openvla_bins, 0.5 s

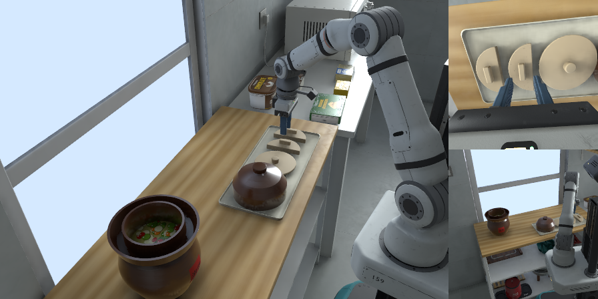R 210 -74 1392, 5 83 56, -41 53 -74, 36. Base. Camera 819, -5 -83 -56

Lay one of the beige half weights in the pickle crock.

130 154 148 128 125 126 63 128 128 128
